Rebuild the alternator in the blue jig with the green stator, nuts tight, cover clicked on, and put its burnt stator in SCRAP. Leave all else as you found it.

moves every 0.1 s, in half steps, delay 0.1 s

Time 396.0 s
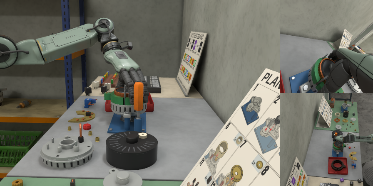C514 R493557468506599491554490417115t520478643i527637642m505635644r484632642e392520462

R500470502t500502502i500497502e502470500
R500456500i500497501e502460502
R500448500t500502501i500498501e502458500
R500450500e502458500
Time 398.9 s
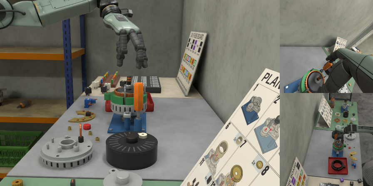C514 R492528468506599491555489417114t520491648i531623650m508624650r486549580e392490462

R464500446499474496500i500494500m500495500
R453502428499466494500t500502500i500495500m500495500
R448508421499464494500t500505501i500497501m500498501r500500499
R448514423497464493500t500501500i500499500m500497500r500499500
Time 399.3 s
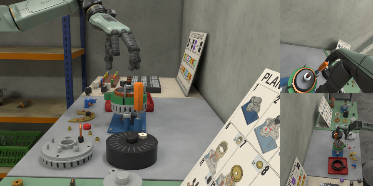C514 R484528455511599492571487431099t520498649i531615650m508616650r487548580e377496454

R451524425497464493500t500499500i500499500r500500501
R453532428497464493500r500500501
R454536432497466493500
R457540437497468495500
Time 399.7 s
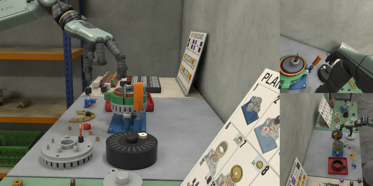C514 R474534439517598494587482453097t520498649i531614650m508614650r486548580e354498446

R464538442497470495500
R469532449499474496500
R470530454499476496500
R470530456497478495500
